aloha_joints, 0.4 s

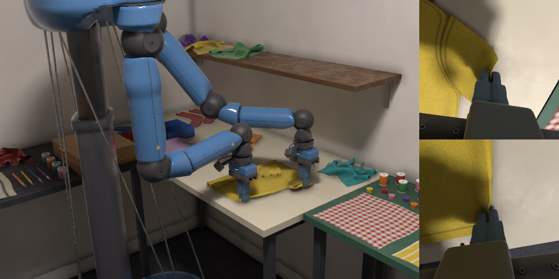R joints -30 -6 107 -3 -101 -3, 360 -67 18, 2 -4 -100, 53 -85 4, 3. L joints -23 31 60 2 -87 55, 583 -1 30, 4 -5 -100, 54 -84 6, 4. Torso joints 677. Base. Camera 185 -1521 766, 4 94 -34, 100 -6 -5
[-0.396, 0.537, 1.042, 0.026, -1.524, 0.962, 0.04, -0.523, -0.108, 1.873, -0.046, -1.767, -0.045, 0.03, 0.677, 0.000, 0.000, 0.000]

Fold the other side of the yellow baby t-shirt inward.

[-0.340, 0.370, 1.402, 0.079, -1.606, 0.923, 0.00, -0.616, -0.090, 1.890, -0.136, -1.830, 0.024, 0.02, 0.677, 0.000, 0.000, 0.000]
